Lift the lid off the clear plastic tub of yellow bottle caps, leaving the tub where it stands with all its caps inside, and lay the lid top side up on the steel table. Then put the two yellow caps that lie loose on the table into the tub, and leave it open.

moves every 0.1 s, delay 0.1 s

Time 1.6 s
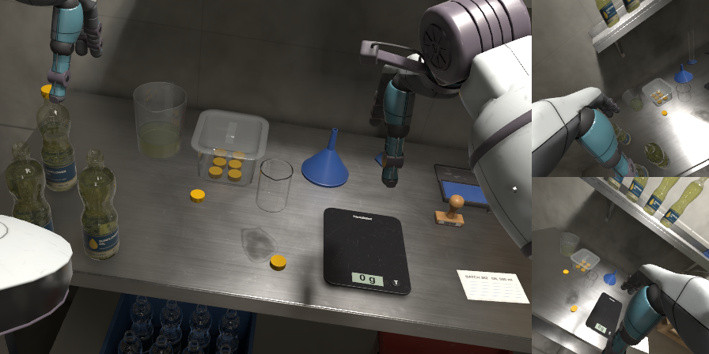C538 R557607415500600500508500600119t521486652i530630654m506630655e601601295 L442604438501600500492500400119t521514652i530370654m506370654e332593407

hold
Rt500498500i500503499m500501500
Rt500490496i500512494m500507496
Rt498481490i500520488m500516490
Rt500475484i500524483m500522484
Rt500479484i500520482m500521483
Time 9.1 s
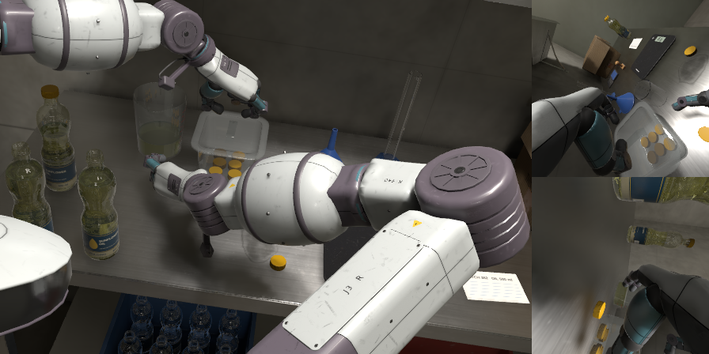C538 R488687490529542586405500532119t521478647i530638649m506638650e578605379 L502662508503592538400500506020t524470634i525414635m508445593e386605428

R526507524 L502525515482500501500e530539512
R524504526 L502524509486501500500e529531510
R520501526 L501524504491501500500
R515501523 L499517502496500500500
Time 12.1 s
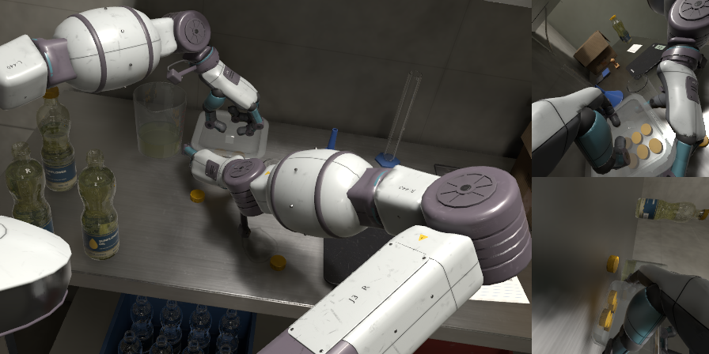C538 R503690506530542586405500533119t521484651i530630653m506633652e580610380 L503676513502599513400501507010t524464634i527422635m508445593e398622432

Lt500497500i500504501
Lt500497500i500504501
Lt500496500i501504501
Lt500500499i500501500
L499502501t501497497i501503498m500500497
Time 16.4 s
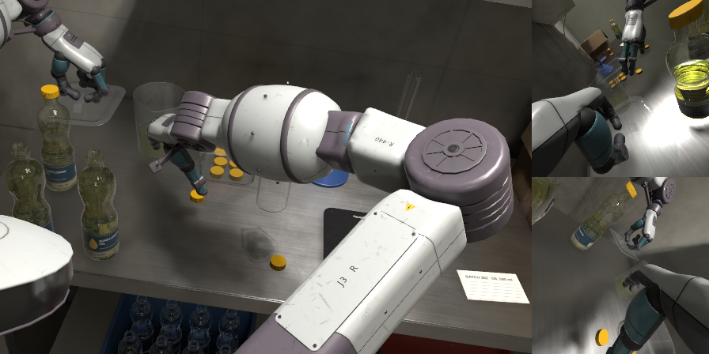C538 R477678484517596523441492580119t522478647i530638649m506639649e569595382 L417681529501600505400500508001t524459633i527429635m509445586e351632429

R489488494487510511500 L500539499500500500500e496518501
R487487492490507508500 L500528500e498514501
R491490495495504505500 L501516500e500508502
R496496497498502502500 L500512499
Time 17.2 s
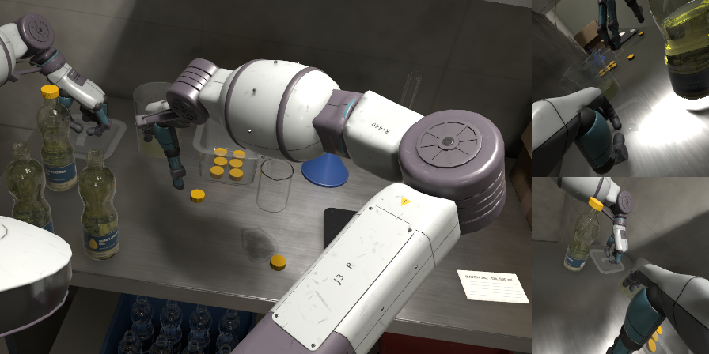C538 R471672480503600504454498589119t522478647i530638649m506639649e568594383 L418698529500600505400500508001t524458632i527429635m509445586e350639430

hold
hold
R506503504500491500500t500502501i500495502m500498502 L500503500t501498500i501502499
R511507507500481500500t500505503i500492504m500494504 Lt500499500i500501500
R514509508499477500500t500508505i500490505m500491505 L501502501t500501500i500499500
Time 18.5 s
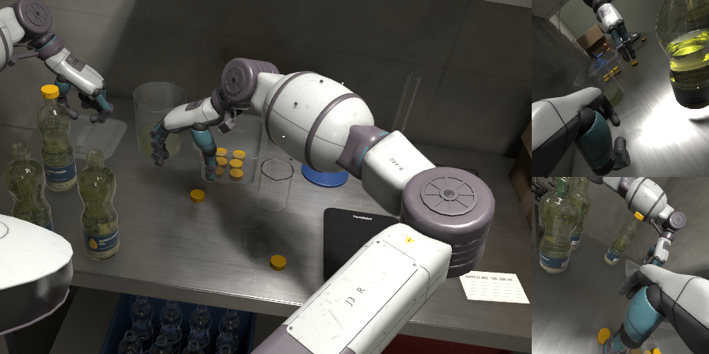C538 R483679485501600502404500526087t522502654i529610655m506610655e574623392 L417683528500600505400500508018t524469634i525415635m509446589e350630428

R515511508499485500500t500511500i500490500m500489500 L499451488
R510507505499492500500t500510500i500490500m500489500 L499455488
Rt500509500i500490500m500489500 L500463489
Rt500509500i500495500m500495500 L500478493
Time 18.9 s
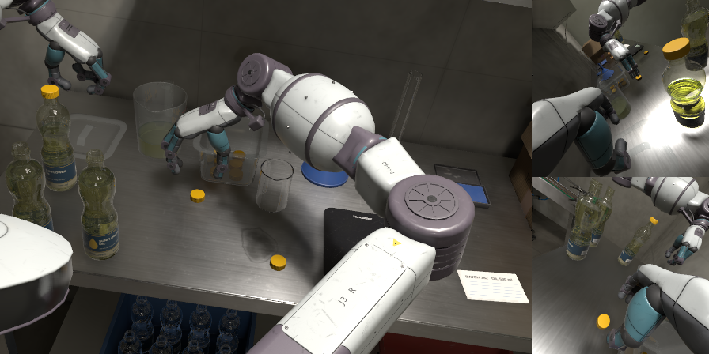C538 R488683487500600500400500508062t522515654i529597655m506596655e572627395 L417663523500600506400500508019t524469633i525414635m509445592e347621426

R500500500t500509500i500495500m500496500
Rt500506499i500493499m500496499
Rt500499500i501498500m500499500
Rt499500500 L500500500
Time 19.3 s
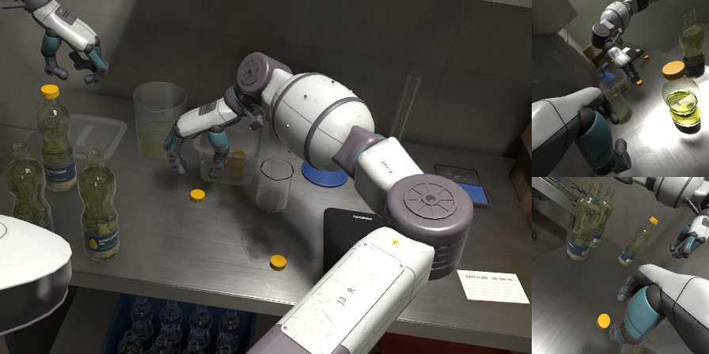C538 R487683487500600500400500508045t522524653i529589655m506590654e572627395 L417660522500600505400500508019t524469633i525414635m509445592e347620425

Rt500501500i500502500m500501500
Rt500503500
L499499500e501496500
R500500500 L499499500
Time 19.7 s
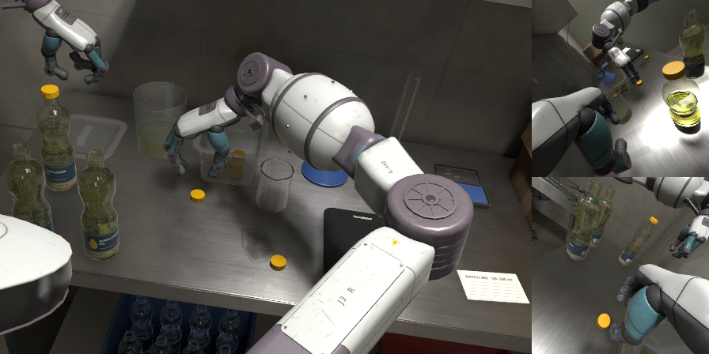C538 R487682487500600500400500508046t521525653i530591655m506591654e572627395 L417659522500600505400500508019t524469633i525414635m509445592e347620425

hold
hold
hold
R502511493i500499500
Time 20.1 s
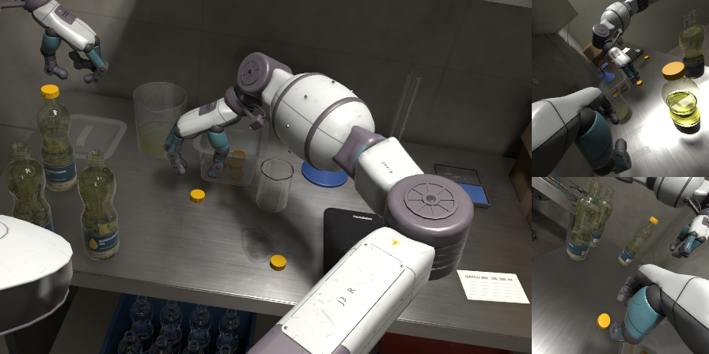C538 R487682487500600500400500508045t521525653i530591655m506591654e572627395 L417659522500600505400500508019t524469633i525414635m509445592e346619425

R504522487
R504526488
R502524494 L501500500
R500518498
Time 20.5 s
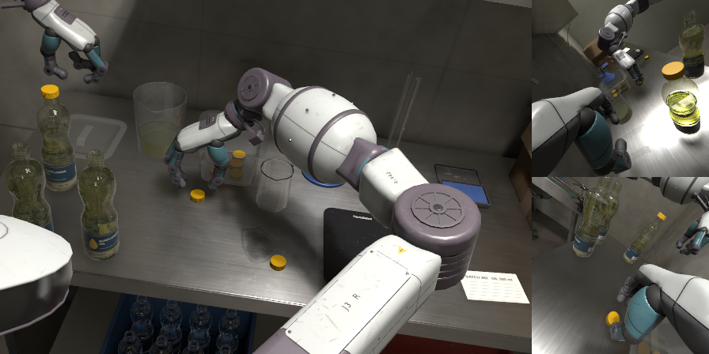C538 R489691483500600500400500508045t521525653i530590655m506591654e575631392 L417659522500600505400500508019t524469633i525414635m509445592e346619425

R499511500
R500505500
hold
hold
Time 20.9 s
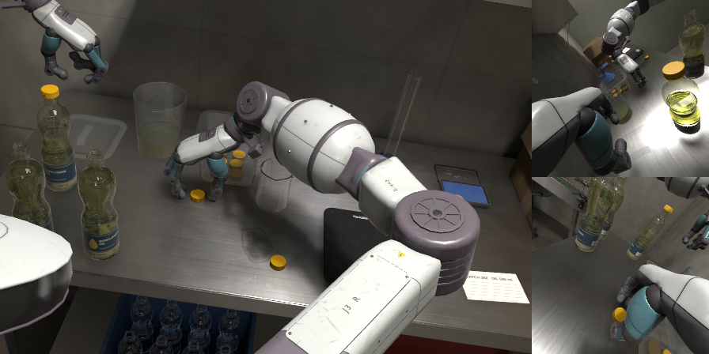C538 R489695483500600500400500508045t521525653i530590655m506591654e576632392 L417659522500600505400500508019t524469633i525414635m509445592e347619425

hold
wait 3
R499500501
hold
R500501500
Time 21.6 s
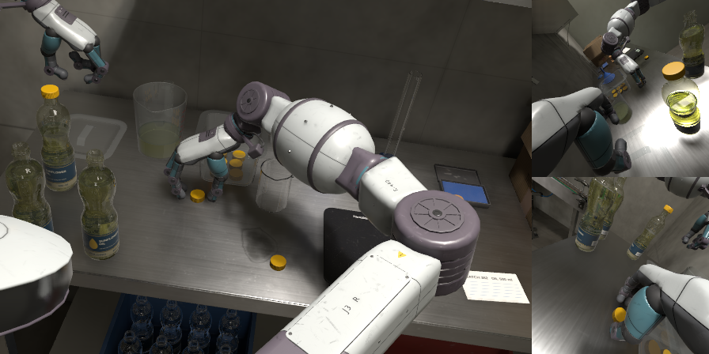C538 R488695483500600500400500508045t521525653i530590655m506591654e575632393 L417659522500600505400500508019t524469633i525414635m509445592e347619425

hold
hold
R500501500
R500503500
hold
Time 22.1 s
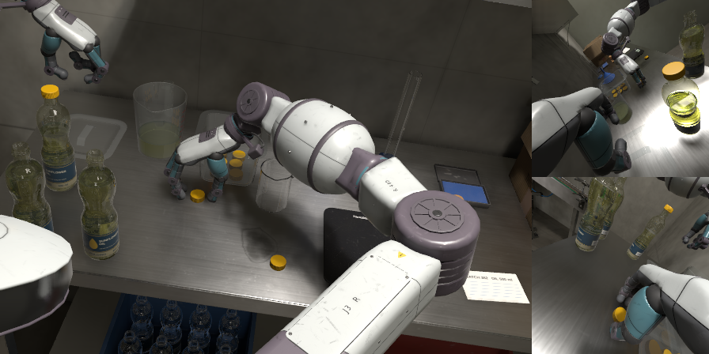C538 R489696483500600500400500508045t521525653i530590655m506591654e575632392 L417659522500600505400500508019t524469633i525414635m509445592e347619425

hold
R500503500
R500505500
Rt500501500
hold
Ri501501500
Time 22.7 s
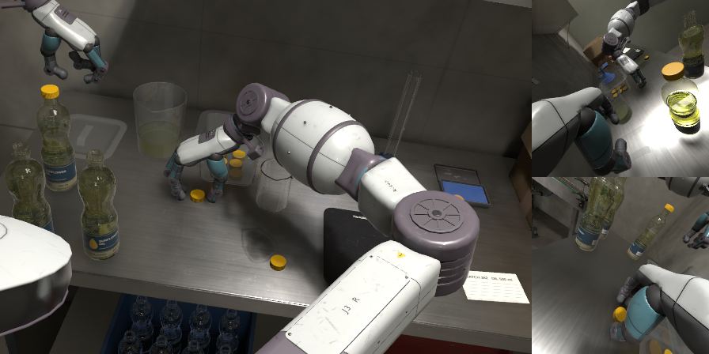C538 R489696483501600500400501508045t521525653i530590654m506591654e575632393 L417659522500600505400500508019t524469633i525414635m509445592e347619425

hold
Rt500502500i500499500m500499500
Rt500505500i500496500m500495500
hold
Rt500506500i500495500m500495500
Rt500506500i500496500m500495500
Ri500496500m500495500
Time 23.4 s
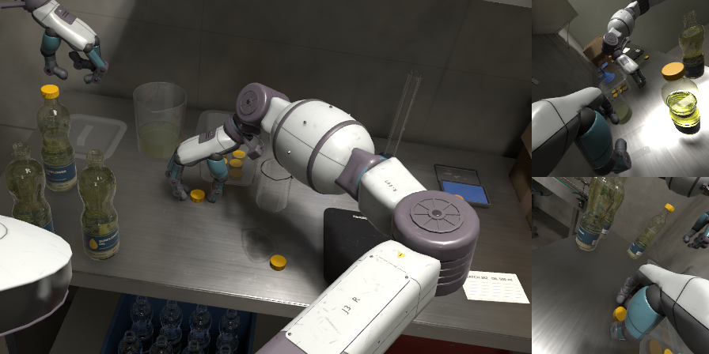C538 R489696483501600500400501508038t521527654i530586654m506585654e575632393 L417659522500600505400500508019t524469633i525414635m509445592e347619425

Rt500507499i500495500m500495500
Rt500507499i500496500m500495500
Rt500507499i500495500m500495500
Rt500501500i500495500m500495500
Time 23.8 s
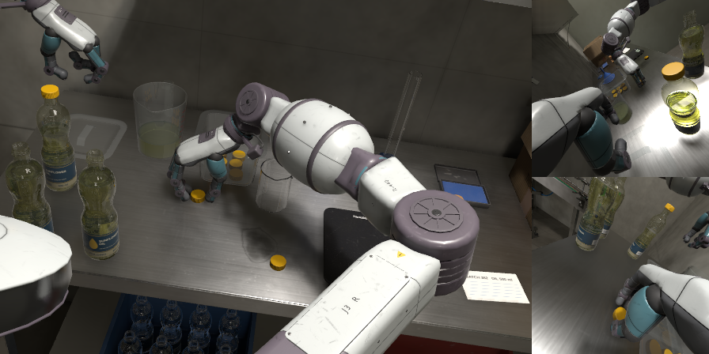C538 R488696483501600500400501508028t521531653i530581655m506579654e575632393 L417659522500600505400500508019t524469633i525414635m509445592e347619425

Ri500495500m500501500
Ri500495500
Ri500495500
Ri500494500
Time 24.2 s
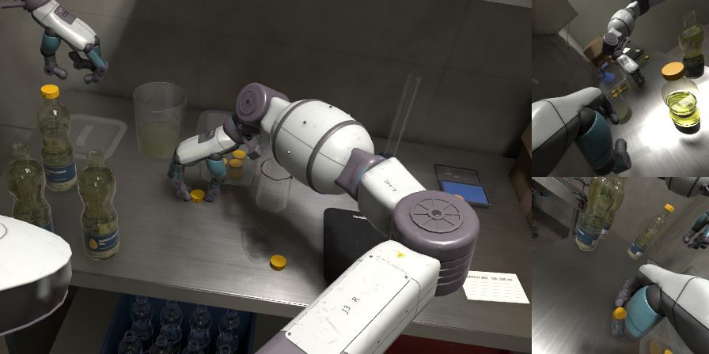C538 R488696483500600500400500508026t521531653i530576655m506580655e575632393 L417659522501600505400500508019t524469633i525414635m509445592e347619425

Rt501505499i500498499m500498499
Rt501510498i500496498m500497499
Rt501514497i500493497m500496499
hold
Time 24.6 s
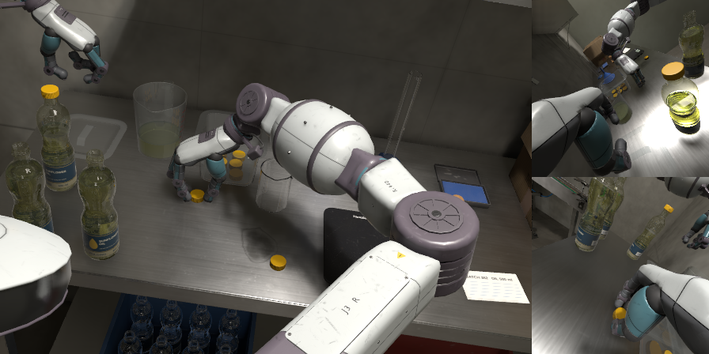C538 R488696483500600500400500508024t521533653i530575655m506579654e575632393 L417659522500600505400500508019t524469633i525414635m509445592e347619425

R500503500m500496499
R499491500i499493498
R500477501
R500459501t501510498i499494498e499487498
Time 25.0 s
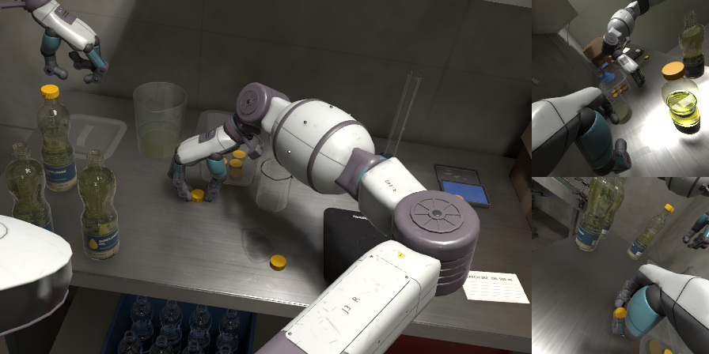C538 R488693483500600500400500508022t521534653i530574654m505579655e575630392 L417659522500600505400500508019t524469633i525414635m509445592e347619425

R500448500t501508499i500495499
R500445502500502500500
R501447507500506500500
R503460517500514500500
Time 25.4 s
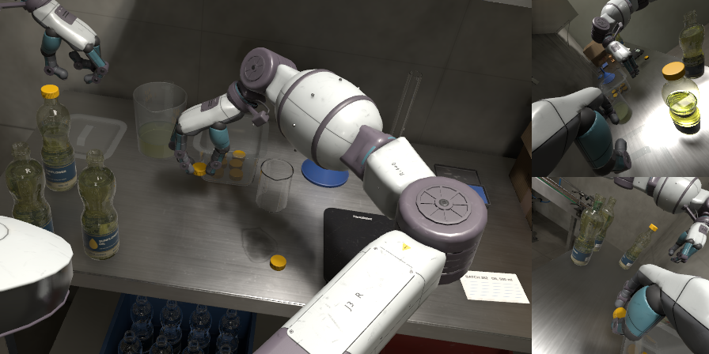C538 R489672483500600500401500510023t521534653i530575655m505578654e574621391 L417659522500600505400500508019t524469633i525414635m509445592e347620425

R506474527500522500500
R511488533500526500500
R514497534500526500500t500510498i500493498
R517503533501526500500t500511497m501496498
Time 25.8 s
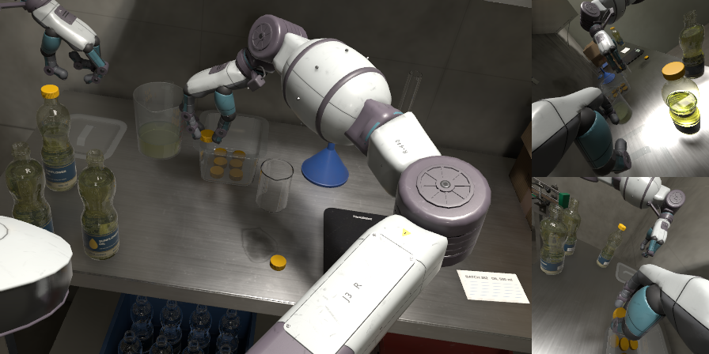C538 R492661495500600499409500542023t521534654i530575655m505578654e571614391 L417659522500600505400500508019t524469633i525414635m509445592e347620425

R519504533501526500500t500512497i499493497
R521504532501524500500
R520504529501520499500m500495498e496497502
R513503518501511499500i500493498e498501502
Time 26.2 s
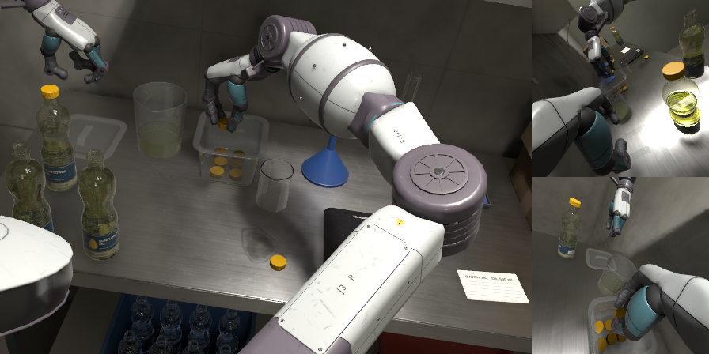C538 R501662508499600499430500571022t521534653i530574654m506579654e569611391 L417659522500600505400500508019t524469633i525414635m509445592e347619425

R505502507e500499499
Rt501510498i500494499m500496499
R500501500501500500500t501508498i500495499
hold
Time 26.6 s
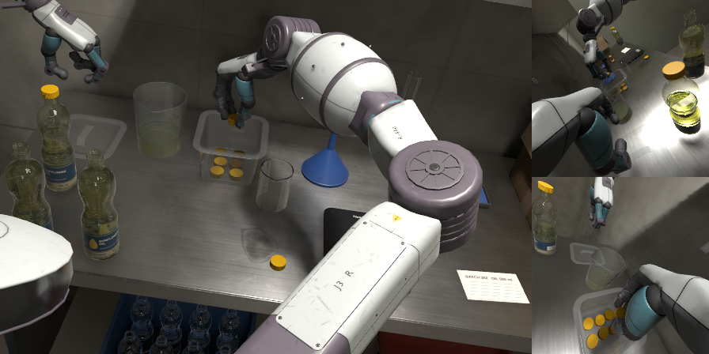C538 R503663511500600500435500576022t521534653i530574655m505579654e569611392 L417659522500600505400500508019t524469633i525414635m509445592e347619425

R501504500
R503516499500501499500
R505530497
R504543498
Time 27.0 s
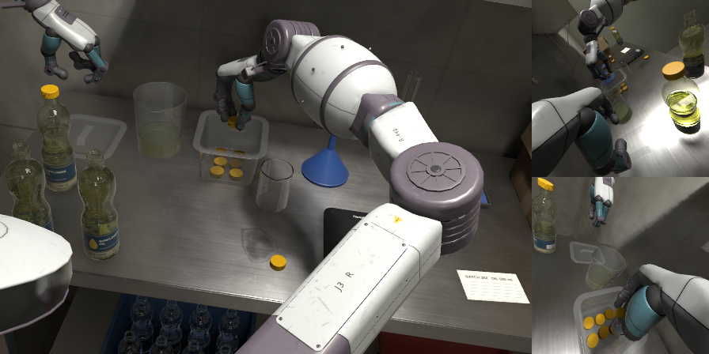C538 R504668511501600500435500576022t521534653i530574655m505579654e571613391 L417659522501600505400500508019t524469633i525414635m509445592e347619425

R502549499
R501546500500500501500
R500536500
R500524499
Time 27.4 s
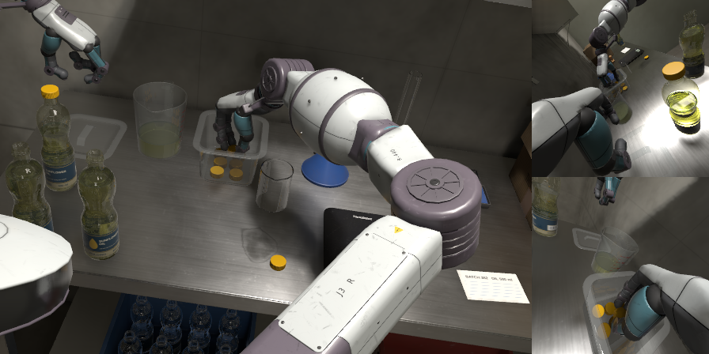C538 R505687511500600500435500576022t521534653i530574655m505579654e572620392 L417659522500600505400500508019t524469633i525414635m509445592e346619425

R500514499
R500507500
hold
Rt501510498i499494498
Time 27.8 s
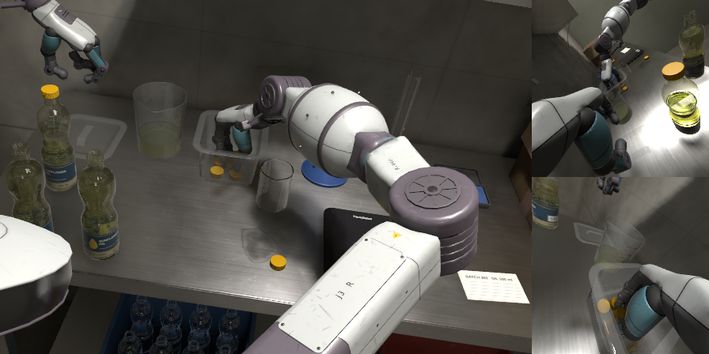C538 R505692511500600501435500576022t521534653i530574655m505578654e573622393 L417659522500600505400500508019t524469633i525414635m509445592e347619425

Rt501511497m501495498
Rt501509498i499495498m501496499
R500503500t500503500i500498500m500499500
Rt500499500i501501500m499501500
hold
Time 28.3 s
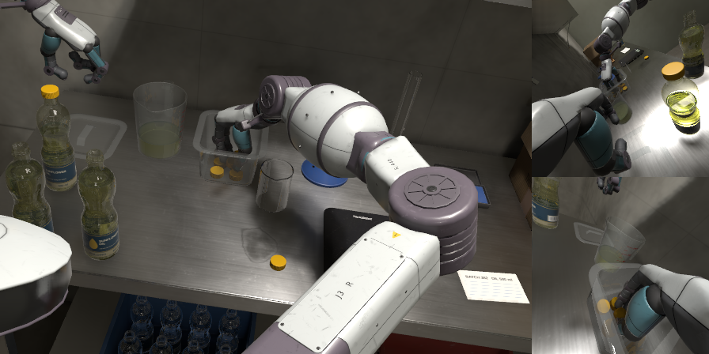C538 R505692511500600500435500576023t521533653i530574655m506579655e573622393 L417659522500600505400500508019t524469633i525414635m509445592e347619425

Rt500499500i500501500m500501500
Rt500499500i500501500m500501500
Rt500496500i500504500m500504500
Rt500493500i500510500m500508500
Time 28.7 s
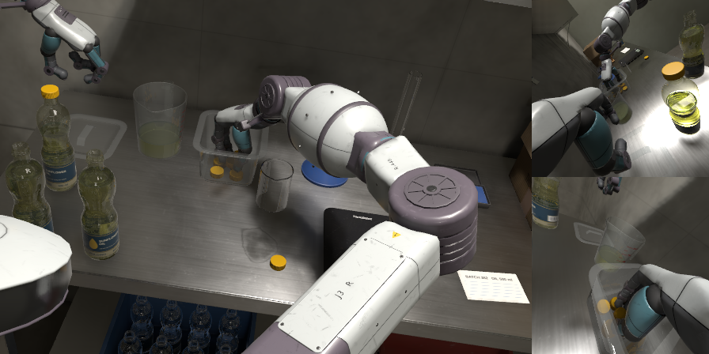C538 R505692511500600500435500576026t521532653i530576655m505580654e573622393 L417659522500600505400500508019t524469633i525414635m509445592e347619425

Rt501492500i499514500m501506500
Ri499513499
Ri499509499
R501502500i500505500
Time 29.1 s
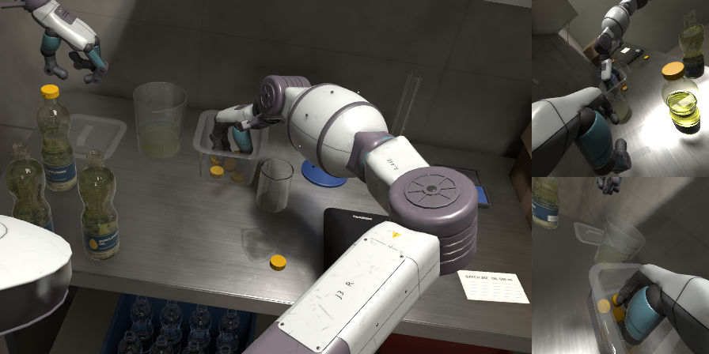C538 R505692511500600500435500576042t521525653i530589654m506587654e573622393 L417659522500600505400500508019t524469633i525414635m509445592e347619425

R501501500i500497501
R500500500t500499501i500495501
R500496500i500494500
R501484500i500496500
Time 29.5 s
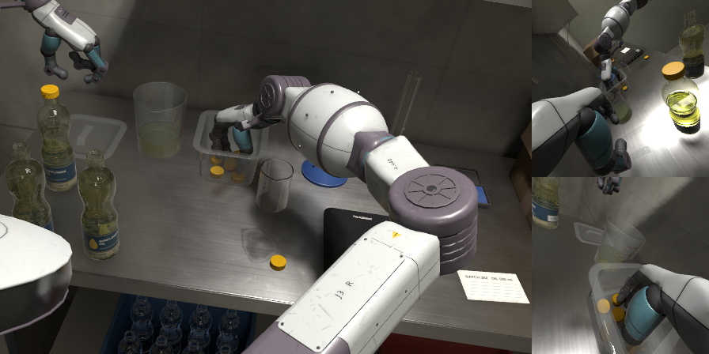C538 R505692511500600500435500576043t522524653i529588655m506587654e573621392 L417659522500600505400500508019t524469633i525414635m509445592e347619425

R500469500t500503500
R499457500t500504500i501500500
R500450499t500504500i500501500
R503450493t500503500
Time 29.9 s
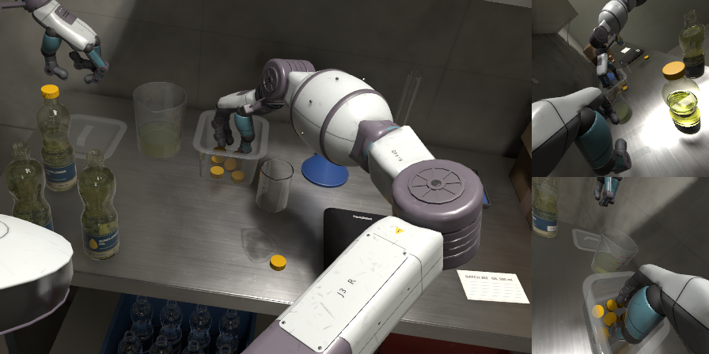C538 R505677511500600500435499576039t522527654i530586655m506587654e572615391 L417659522500600505400500508019t524469633i525414635m509445592e347619425

R507456485t500502500
R514472471500501500500
R519489458e531497466
R523500453e535505462
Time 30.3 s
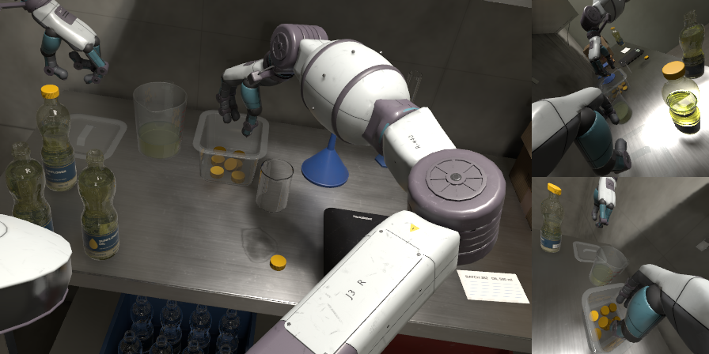C538 R509662501500600501436499577037t522529654i529586655m506587654e580609380 L417659522501600505400500508019t524469633i525414635m509445592e347619425

R523505452499501500500
R522509453
R521511453499501500500
R521513453
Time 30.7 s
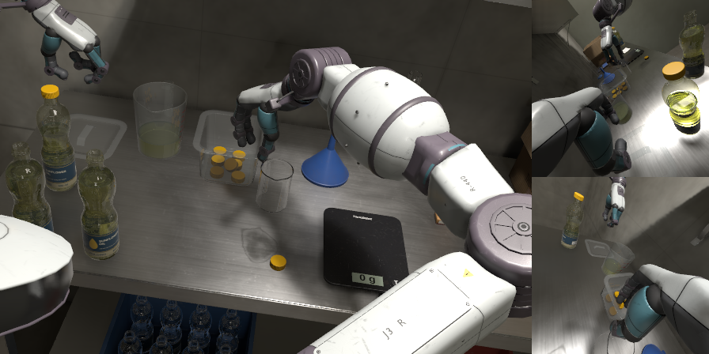C538 R518664480500600501437499578037t522529654i529586655m506587654e593613361 L417659522501600505400500508019t524469633i525414635m509445592e347620425

R521514453499501500500
R521517455e525523459
R520519455498501500500
R520522456
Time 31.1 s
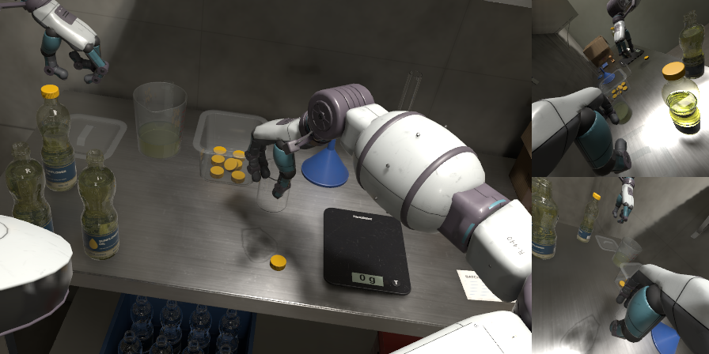C538 R526671460501600501438499579037t522529654i529586655m506587654e604622342 L417659522501600505400500508019t524469633i525414635m509445592e347620425

R519524459499501501500
R515527469
R509528479
R504519490
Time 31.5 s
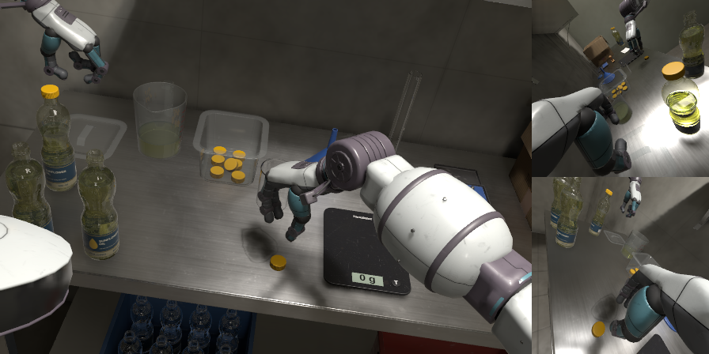C538 R533681444500600501439499579037t522529654i529586655m506587654e609632328 L417659522500600505400500508019t524469633i525414635m509445592e346619425

L499501501
hold
hold
R497510495t500499500i500502500m500501500
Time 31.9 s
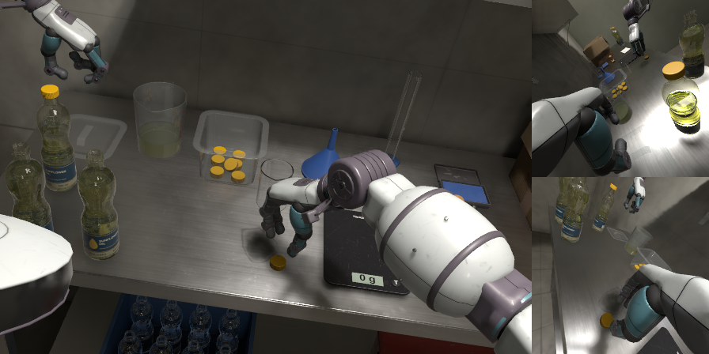C538 R533685442500600500439500579037t522529654i529586655m506587654e609633327 L417659522500600505400500508019t524469633i525414635m509445592e347620425

R494521491t500497500i500504500m500503500
R495524492499500500500m500503500
R497521496
R499516499
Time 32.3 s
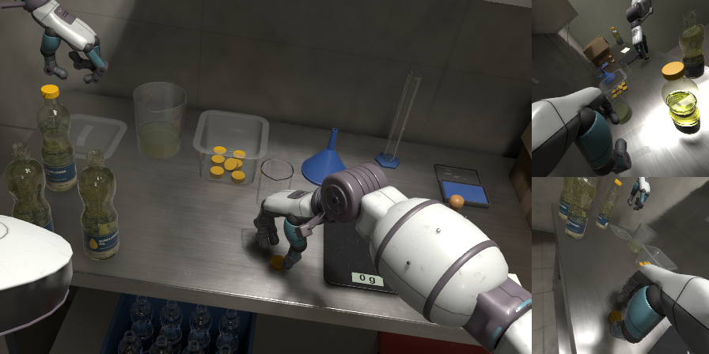C538 R531693440500600499439500579043t522527654i530590655m506590655e610635326 L417659522500600505400500508019t524469633i525414635m509445592e346620425

R500510500
R500505500
hold
Rt500499500
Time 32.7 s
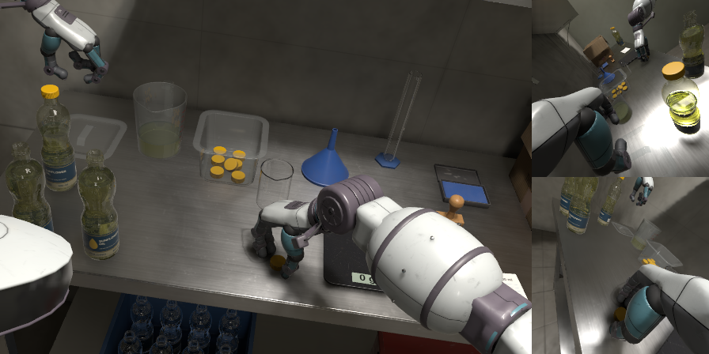C538 R531696440500600499439501579043t521526654i530590655m506590655e610636326 L417659522500600505400500508019t524469633i525414635m509445592e346620425

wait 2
R500502500
R500504500
hold
Ri501500500
R501504500
Rt500499499
Rt500502500i500499500m500498500
Rt500505500i500496500m500495500
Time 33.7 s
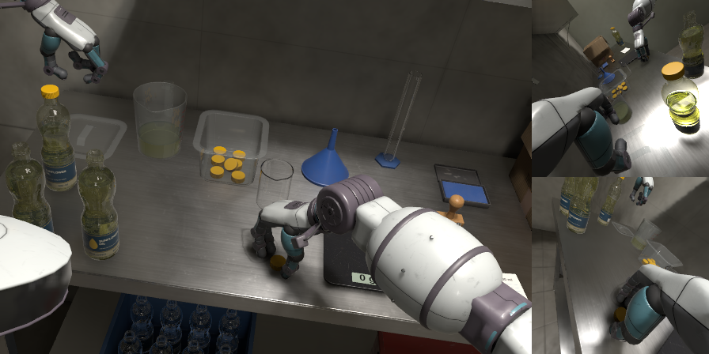C538 R531696440500600499439500579044t521525653i530590654m506590654e610636326 L416659522501600505400500508019t524469633i525414635m509445592e346620425

Rt500504500
Rt500505500i500496500m500495500
Rt500505500i500496500m500495500
Ri500495500m500495500
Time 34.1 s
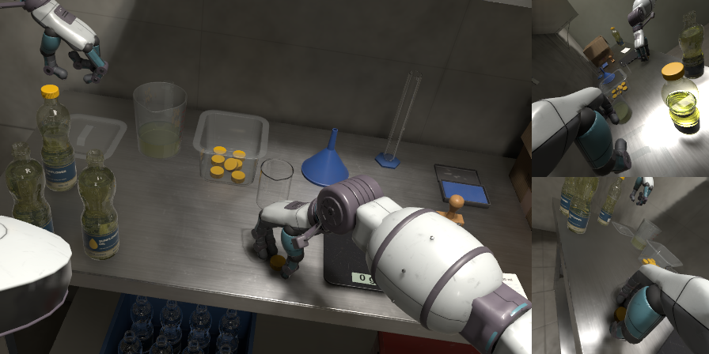C538 R531696440500600499439501579037t521527653i530586655m506583654e610635326 L417659522500600505400500508019t524469633i525414635m509445592e346620425

Rt500506500i500495500m500495500
Rt500507500i500495500m500495500
Ri500495500m500495500
Rt500508499i500495500m500495500
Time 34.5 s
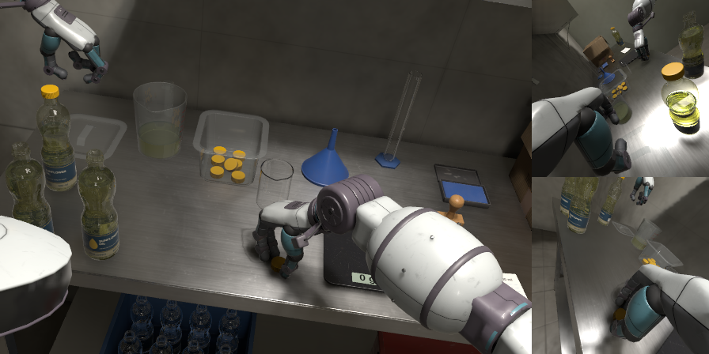C538 R531696439500600499439501579028t521530654i530580655m506577655e610635327 L417659522500600505400500508019t524469633i525414635m509445592e346620425

Rt500503499i500495500m499500500
Ri500495500
Ri500495500
Ri500495500
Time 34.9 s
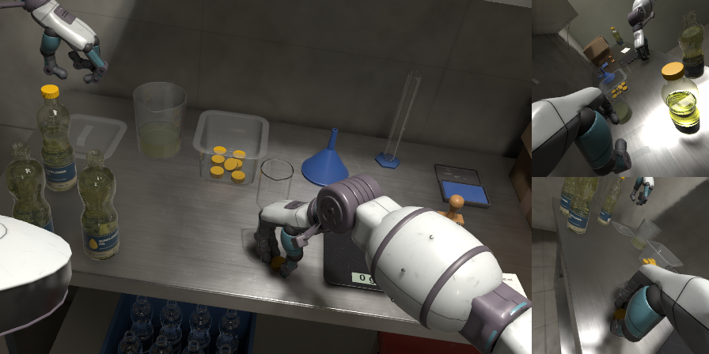C538 R531696440500600499439501579025t521530654i530575655m505577655e610635326 L416659522501600505400500508019t524469633i525414635m509445592e346620425

Ri500494500m501500500
Rt500504499i500498499m501498499
Rt500509499i499496498m501497499
Rt501513497i499493497m500495498
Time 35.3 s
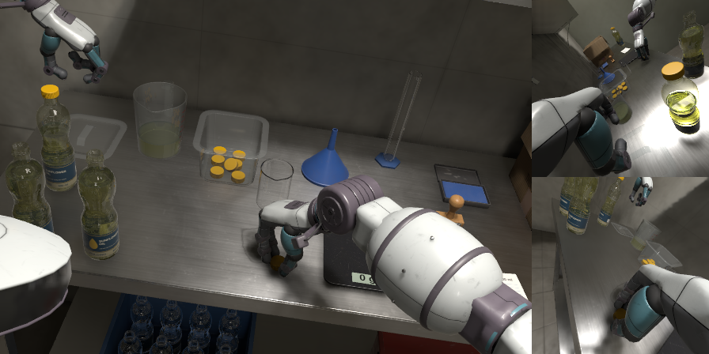C538 R531696440500600500439500580023t521531653i530573655m506577655e610636326 L416659522501600505400500508019t524469633i525414635m509445592e346620425

R500502500t501514497i499492497
R500493501m500495498
R499481504e499497503
R495468512t501509499i500495499m500496499e496491513
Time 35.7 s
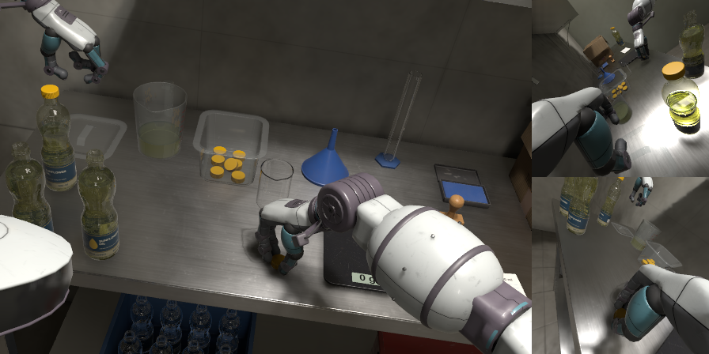C538 R531693440500600499439501579021t521533653i530572654m506577654e610635327 L417659522500600505400500508019t524469633i525414635m509445592e346620425

R491462520500499499500e492480523
R487465529
R485470537500499500500t501509498
R484475541
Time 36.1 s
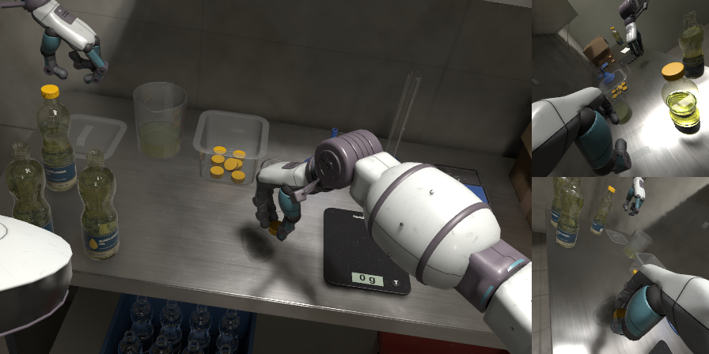C538 R526678452500600499438501579022t522533654i530573655m505577655e605625339 L417659522500600505400500508019t524469633i525414635m509445592e346620425

R483479542501499500500t501510497i500494497m501495498
R483481542t501511497i500493497
R482483543501499500500t501513497i500492497
R482486545i499493498e475487540
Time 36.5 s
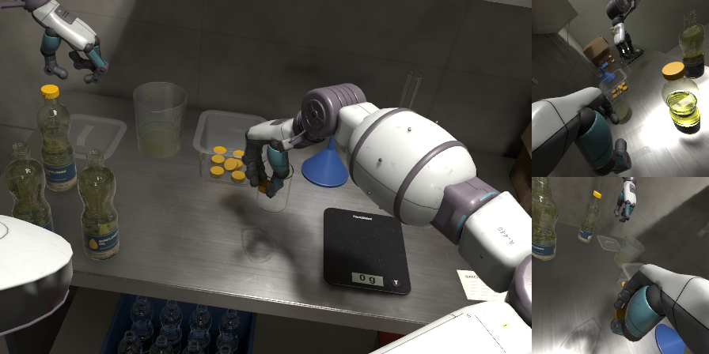C538 R519669471500600499437501578021t522533653i530572654m506577655e596614357 L417659522500600505400500508019t524469633i525414635m509445592e346619425

R482488546501499500500
R482490546
R481492545
R481495546
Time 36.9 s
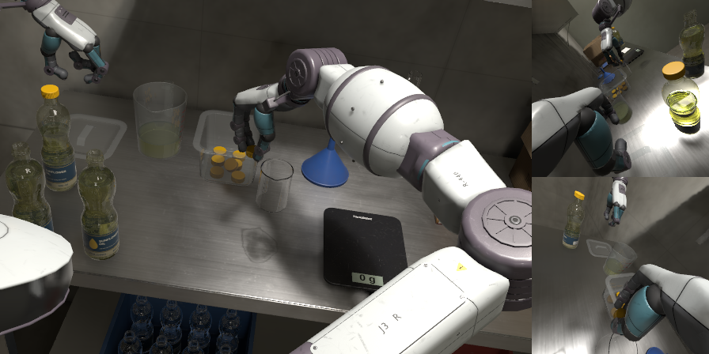C538 R512664491500600499436501577021t522533653i530572654m506577655e584610375 L417659522500600505400500508019t524469633i525414635m509445592e346619425

R482497546502499500500
R484500541
R487501533
R493501518
